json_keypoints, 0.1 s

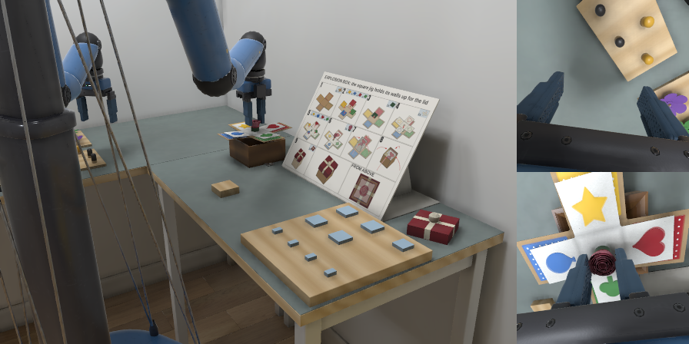R 560 -81 123, 0 0 -100, 87 -49 0, 32. L 361 373 128, 0 0 -100, -25 97 0, 94. Base. Camera -666 -844 533, 79 49 -37, 51 -86 -3
{"right": {"points": [560.7, -81.5, 242.7, 537.2, -68.8, 122.9, 582.9, -94.1, 122.6]}, "left": {"points": [361.2, 373.4, 248.0, 346.5, 428.3, 127.9, 375.4, 318.0, 128.0]}, "base": [0.0, 0.0, 0.000]}

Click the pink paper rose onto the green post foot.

{"right": {"points": [562.0, -83.7, 242.3, 542.0, -72.7, 122.3, 582.1, -95.6, 122.4]}, "left": {"points": [360.9, 373.7, 247.9, 346.2, 428.6, 127.8, 375.1, 318.3, 128.0]}}
